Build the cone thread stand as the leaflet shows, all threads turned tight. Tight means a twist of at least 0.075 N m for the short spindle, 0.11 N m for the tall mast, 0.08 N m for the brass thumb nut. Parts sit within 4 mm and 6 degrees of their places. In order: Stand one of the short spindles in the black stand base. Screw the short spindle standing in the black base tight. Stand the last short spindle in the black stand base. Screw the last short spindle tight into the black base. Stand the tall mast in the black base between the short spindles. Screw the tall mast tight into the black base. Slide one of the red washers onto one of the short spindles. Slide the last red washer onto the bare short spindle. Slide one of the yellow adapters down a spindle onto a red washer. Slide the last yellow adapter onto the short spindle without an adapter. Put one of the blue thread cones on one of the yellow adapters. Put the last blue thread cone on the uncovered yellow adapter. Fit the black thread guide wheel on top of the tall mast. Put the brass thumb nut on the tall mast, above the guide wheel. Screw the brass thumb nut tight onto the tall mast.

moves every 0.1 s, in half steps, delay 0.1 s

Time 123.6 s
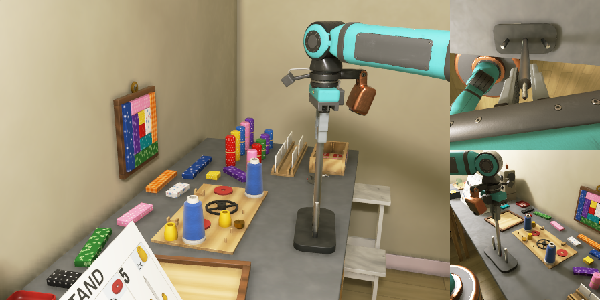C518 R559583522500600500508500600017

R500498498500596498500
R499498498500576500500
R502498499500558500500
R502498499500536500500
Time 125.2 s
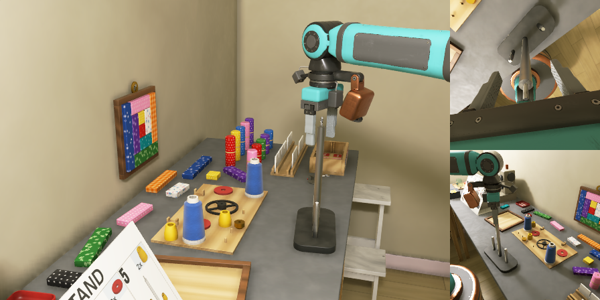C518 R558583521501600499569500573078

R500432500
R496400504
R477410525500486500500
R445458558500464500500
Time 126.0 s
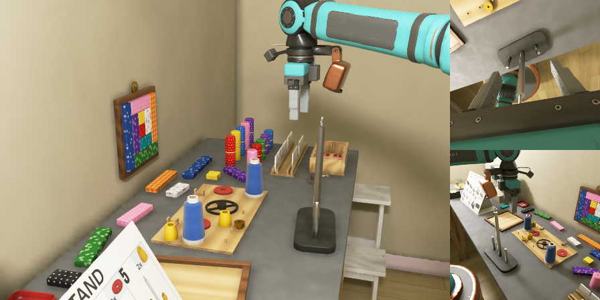C518 R545571535502600499534500594078

R443542559497382497500
R446542555496382496500
R447540553494382497500
R446540553493382496500
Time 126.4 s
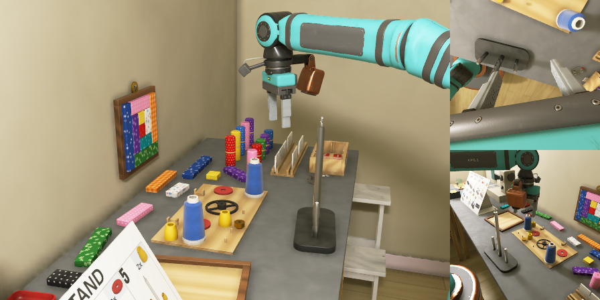C518 R535579546506600499465503593078

R447542554491382496500
R448542554491382496500
R449542554489382497500
R449544553488382496500
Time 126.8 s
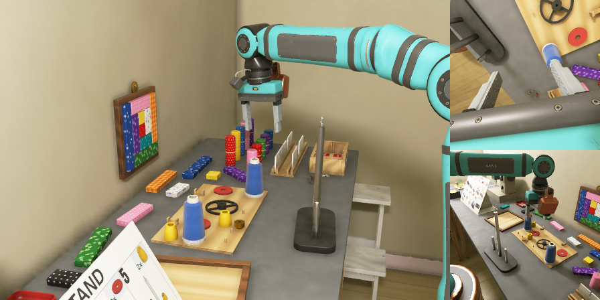C518 R526587556510600499412509547078

R448546552488382497500
R450548550487384497500
R452548550486384497500
R453550548484384498500
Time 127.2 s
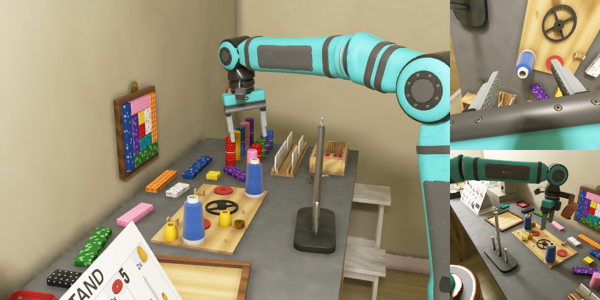C518 R517595565513599499403513478078

R453554548482382496500
R454560548481384497500
R450572550480386497500
R448588553480392499500
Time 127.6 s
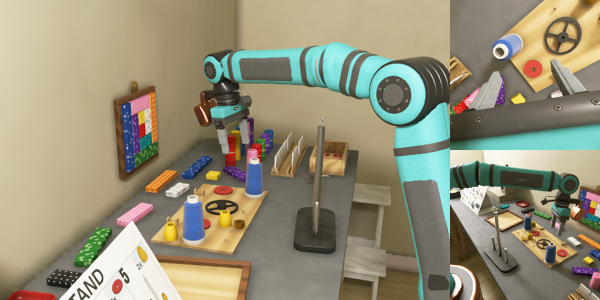C518 R508605574517599498442509419078

R452600548483410499500
R465602535488438498500
R478586520496466499500
R491566507498486500500
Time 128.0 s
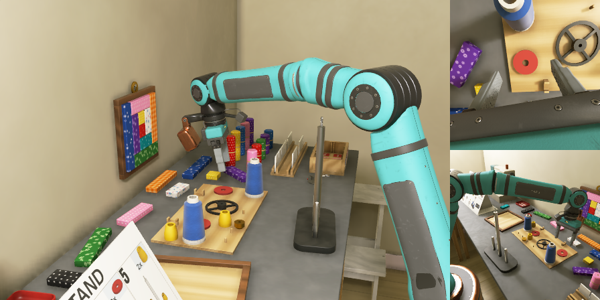C518 R500623582519598498488500401078

R498540500
hold
hold
hold
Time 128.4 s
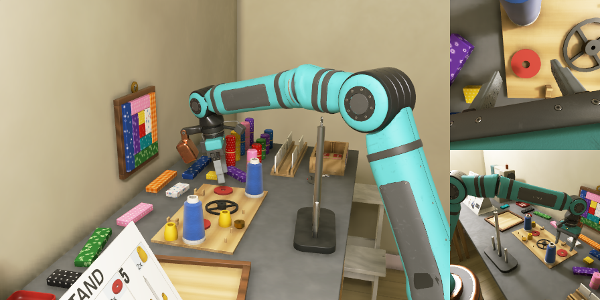C518 R500630583519598498491499400078

hold
R500498498
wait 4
R500496496
hold
hold
hold
R502520498
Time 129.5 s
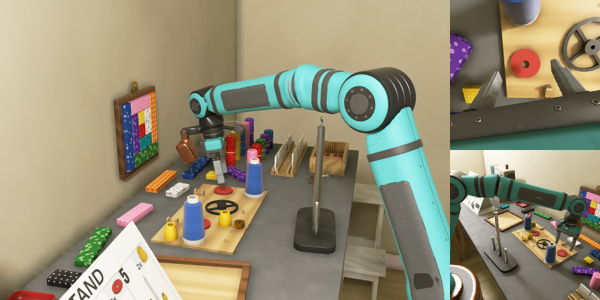C518 R500630583519598498491500400078

R502544498
R502556498502498500500
R502550498
R502530496
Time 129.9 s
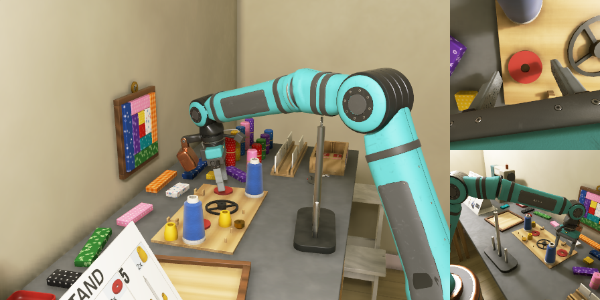C518 R500636583519598498491500400078

hold
hold
hold
R500496498500500500493
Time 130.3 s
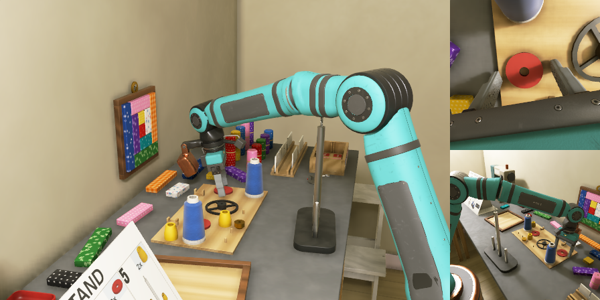C518 R500640583519598499492500400078

hold
R500498498500500500493
hold
R502498498500500500493
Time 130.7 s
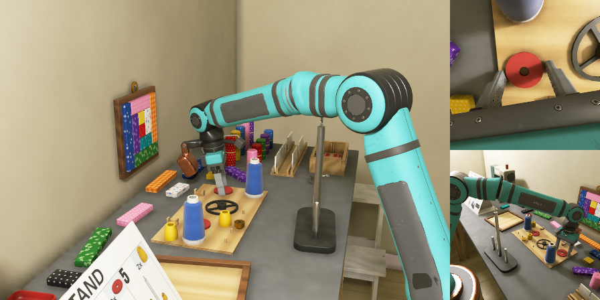C518 R500640583519598499492500400064

hold
R502496498500500500493
R500496498
R500496498500500500493
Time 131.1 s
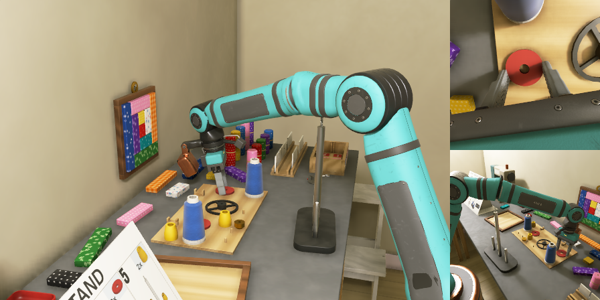C518 R500640583519598498492500400053

hold
R500494498
R500474498500500500504
R502446498502502502500
R504406496502510502500
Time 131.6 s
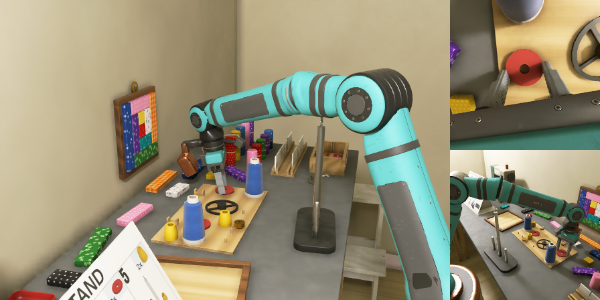C518 R500639583519598498492500400053

R507374491504524504500
R515354485507550505500
R525348476509576509500
R542356466510598510500
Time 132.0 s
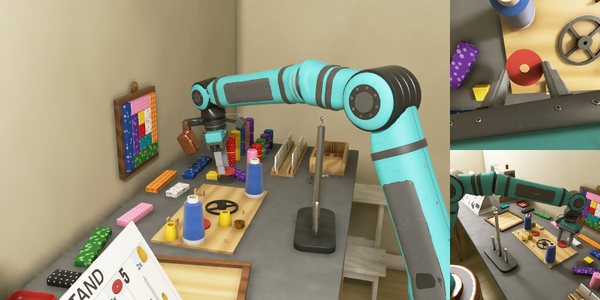C518 R501621582517599498479502402053

R554370455508612512500
R572390443507618512500
R585410433504620512500
R599434424501622508500
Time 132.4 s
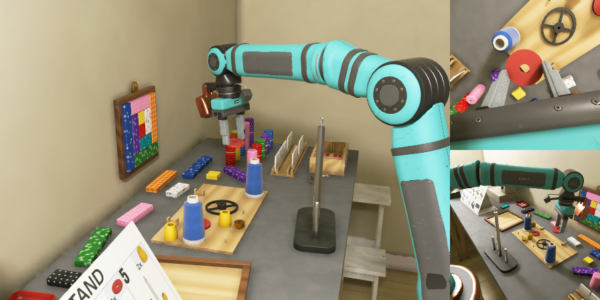C518 R509598575508600495425503434053

R607452417498622508500
R610472415495622507500
R612486411493622507500
R614500410488620506500
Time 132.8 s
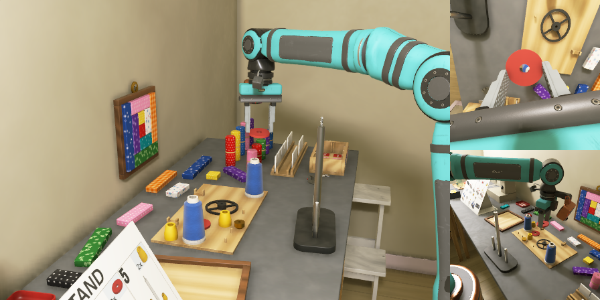C518 R527589562497600493400498502053

R616508411485616505500
R619520410484602504500
R615532413487584501500
R595552427490558501500
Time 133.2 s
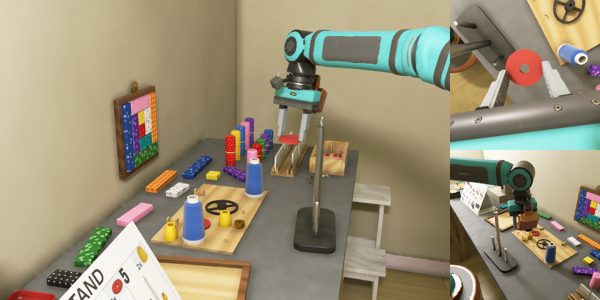C518 R547590547487599490425497566053

R569566446494534500500
R539564471
R516552487
R506530494
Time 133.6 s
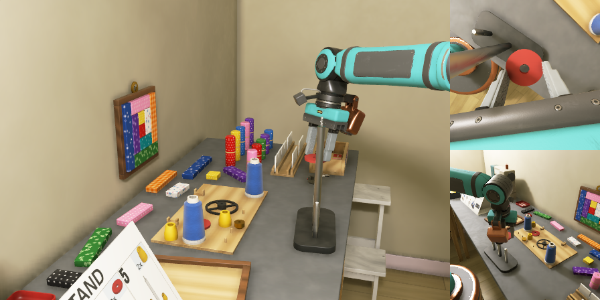C518 R561600537483598490446500584053

hold
hold
hold
R501498498
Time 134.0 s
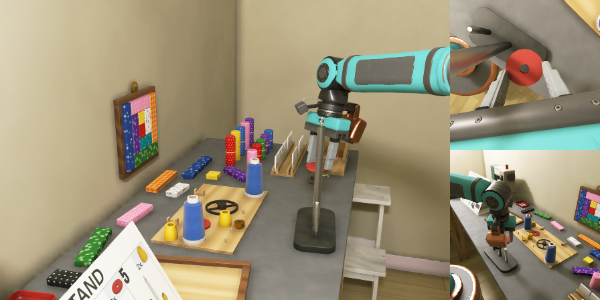C518 R561604536484598490446500584053

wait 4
R503510499
R505526503
R507550504499500497500
R508562505
R506562502
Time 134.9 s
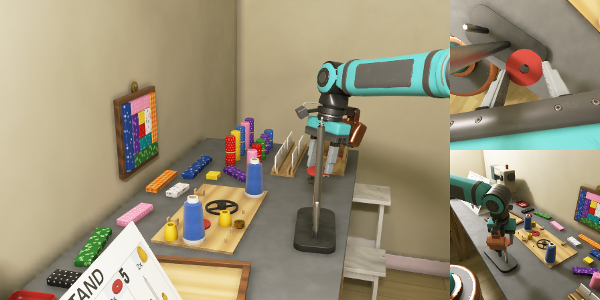C518 R562608537484598489445500584053

R504554501
R501566498
R501582498
R501586498
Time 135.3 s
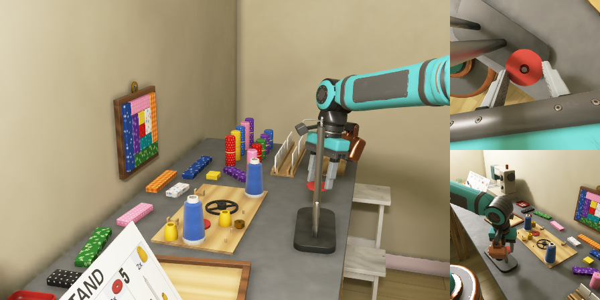C518 R563620537485598489445501584053

R501574498
R501554498
R501536498
R501522498
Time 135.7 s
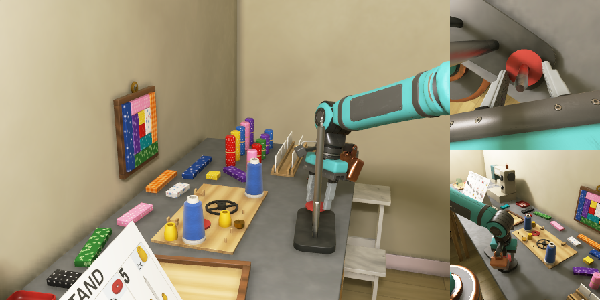C518 R563633537485598489445501584053

R501516498
hold
hold
hold
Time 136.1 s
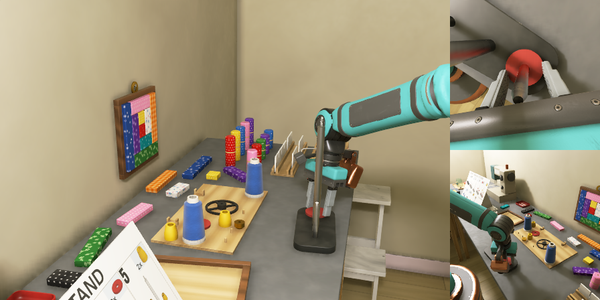C518 R563637537485598489445501584053

R499498497
hold
R501498498502500501525
hold
hold
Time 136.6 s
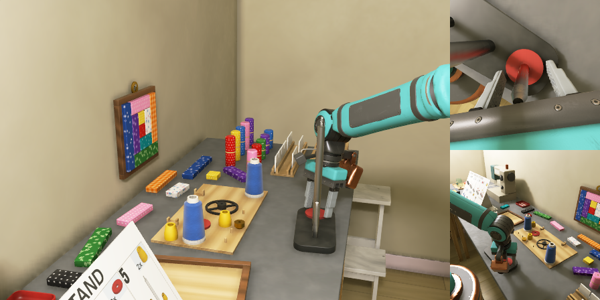C518 R563637537485598490445500584075

hold
R499494497
R499476497
R501450498
R501416498
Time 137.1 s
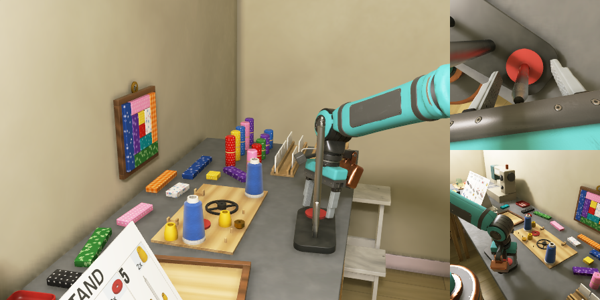C518 R563636537485598490445500584078

R500388500
R489372514
R472376532498498499500
R445400559498496499500
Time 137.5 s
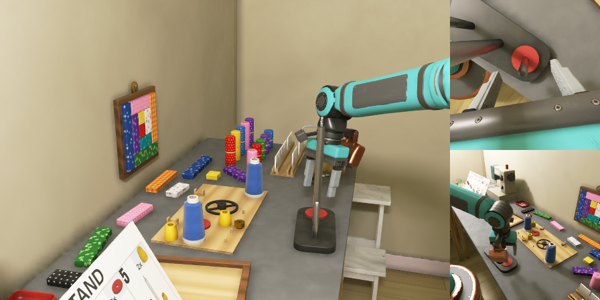C518 R562620538484598490445500584078

R418430578500494500500
R391454577501492498500
R374468557501490498500
R366478511503488499500
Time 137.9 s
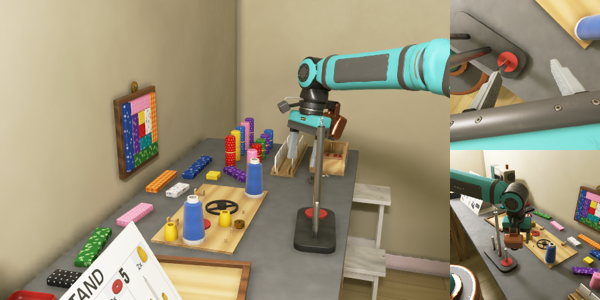C518 R550605550486598490443500582078

R366486467503486500500
R370490430503486500500
R374496414504486498500
R375504410501486498500
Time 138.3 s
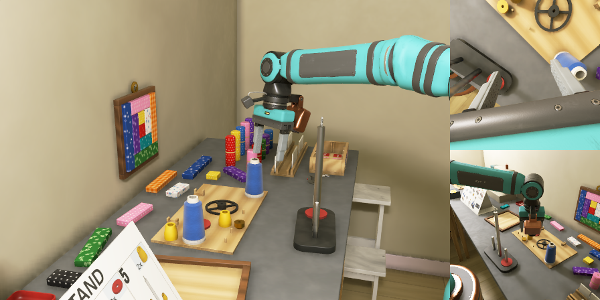C518 R527602548488599490437500577078

R372514412501486498500
R372528424501488499500
R372544435501488499500
R383568451501490499500
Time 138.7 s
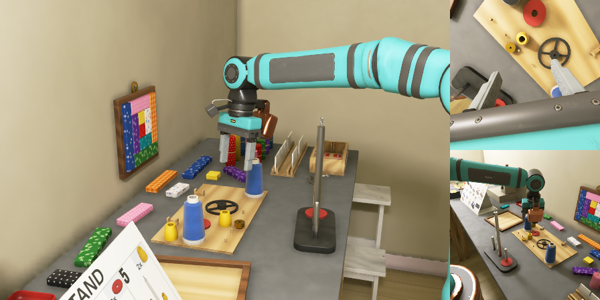C518 R505604534491599491431500572078

R398588466500490500500
R430598479
R459596489
R482578495
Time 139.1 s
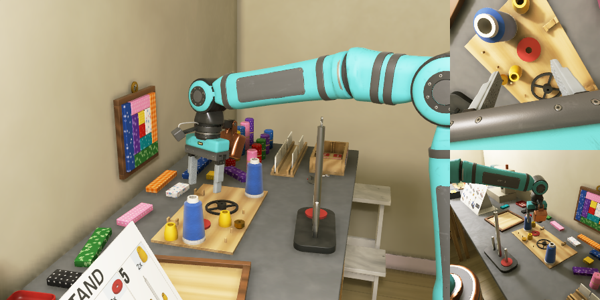C518 R488616528493599491427501568078

R494556497
R499530499
hold
hold
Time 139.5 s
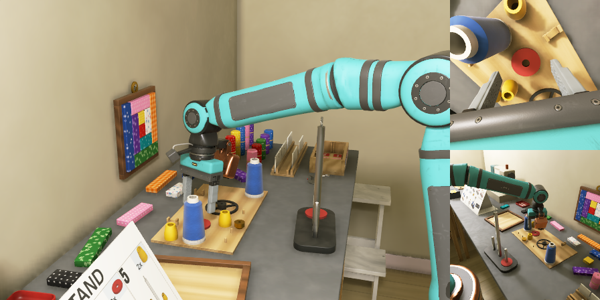C518 R484629527492599490426501568078

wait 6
R503498500
hold
hold
hold
R501522499
R503548500503498500500
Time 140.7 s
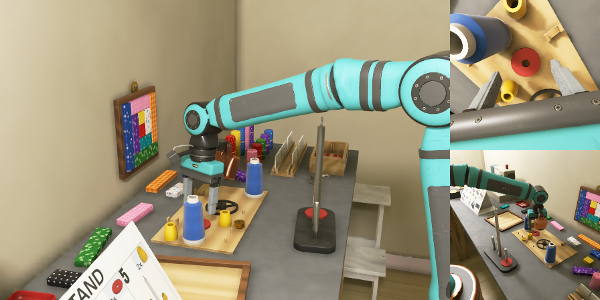C518 R484630527492599491426501568078

R503560500
R503554500
R501532499
hold
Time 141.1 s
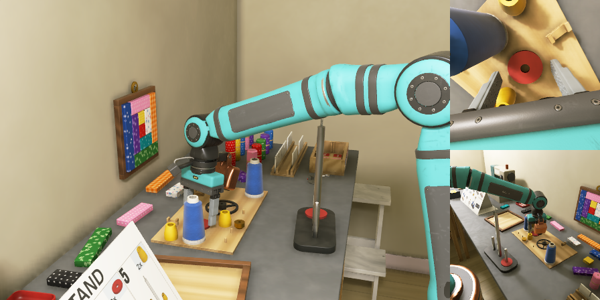C518 R484638527492599491426500567078

hold
hold
R501498499500500500493
hold
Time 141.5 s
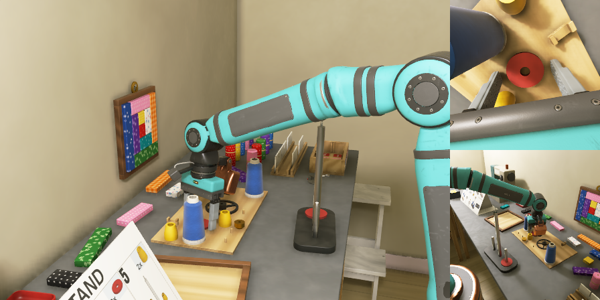C518 R484641527492599492426500567077

R501498499500500500493
hold
R501498499500500500493
hold
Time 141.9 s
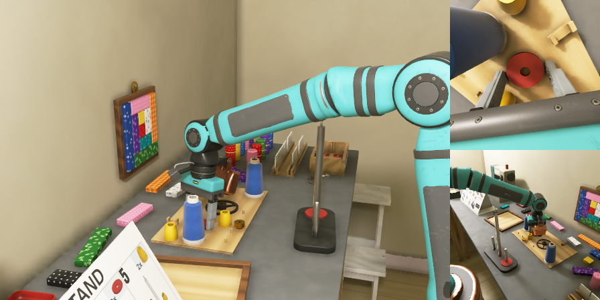C518 R484641527492599492426500567056

R501498499500500500493
hold
R500498500500500500493
hold
R500494500
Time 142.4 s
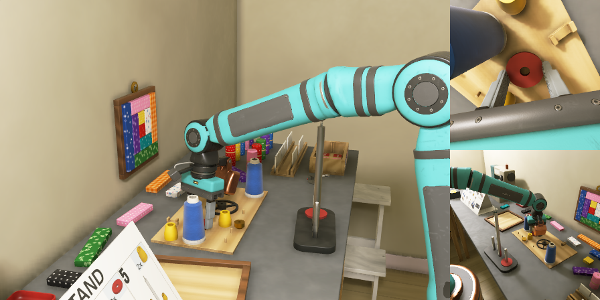C518 R484641527492599491426500567053

R501476499
R503450497501498501500
R514414495501486501500
R527390492504466502500
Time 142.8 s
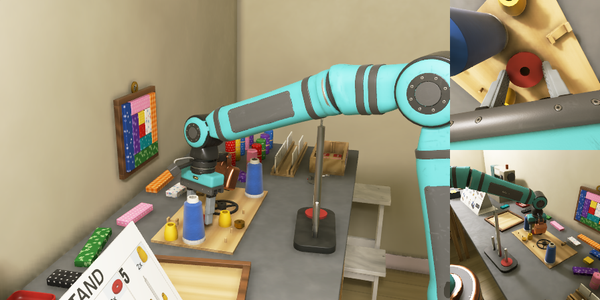C518 R484636527492599492425500566053

R549386484507436502500
R567398476511410501500
R575418470512394500500
R579434466513388499500
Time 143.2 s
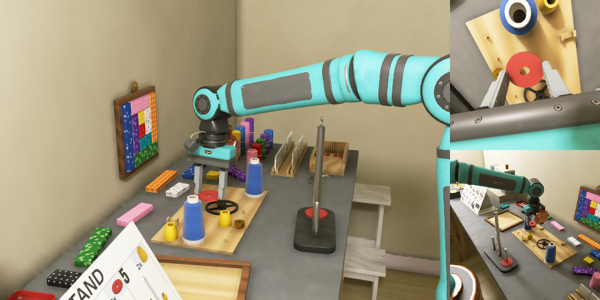C518 R493618524494600494405496532053

R577450462510384498500
R579456460510384497500
R579462456507384495500
R579466452506384493500
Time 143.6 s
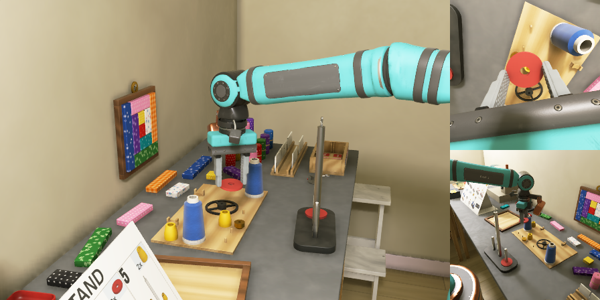C518 R506609518498600498407498464053

R578470450505384494500
R580472449503384492500
R581472448502384493500
R581474452501384490500
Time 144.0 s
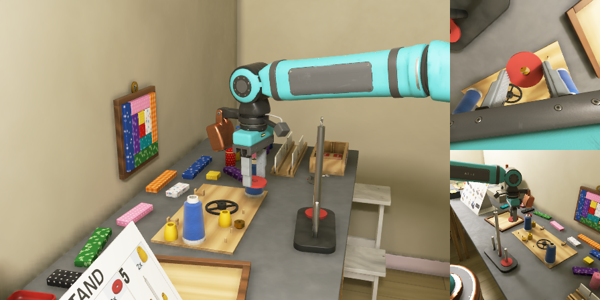C518 R520604509503600501452503412053

R586476456500384489500
R593478466499384488500
R607480484497390488500
R619482502497400488500
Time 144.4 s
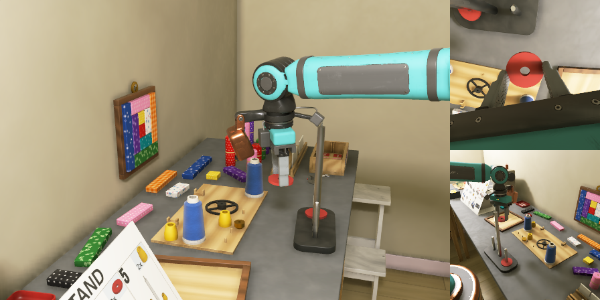C518 R535600502507600505521504402053

R613498519497426491500
R595512525499454493500
R560528521
R529532511
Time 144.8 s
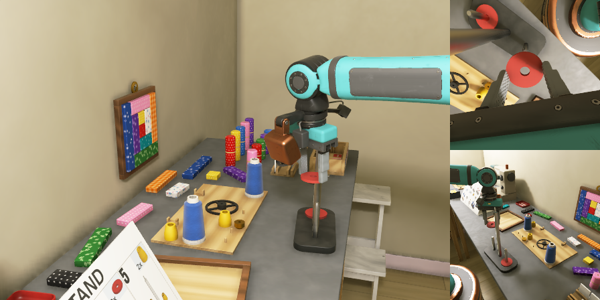C518 R553600505509599507559500419053

R509524504
R503512500500500500500
hold
hold
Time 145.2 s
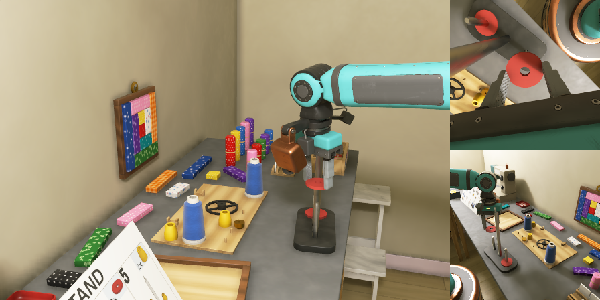C518 R555604506510599507560500420053

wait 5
R500512500
R500526500
R502548501
R502562501
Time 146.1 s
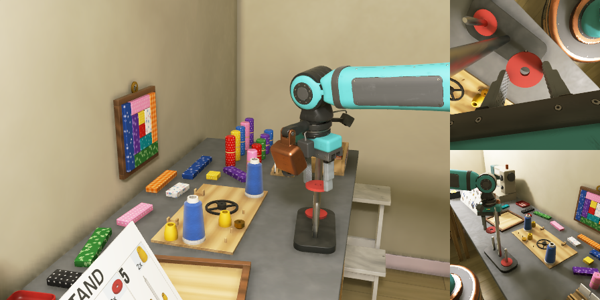C518 R555607506510599507560500420053

R503562500
R501556498
R501566498
R501582498
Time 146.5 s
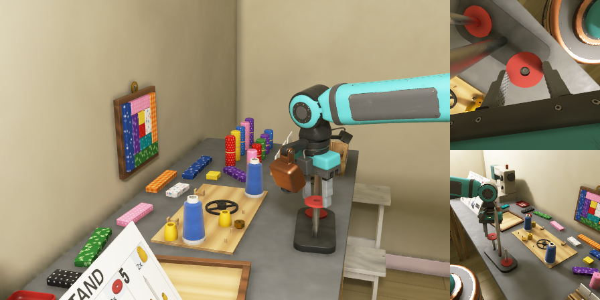C518 R555617506510599507560500420053

R501586498
R501574498
R501552498
R501536498
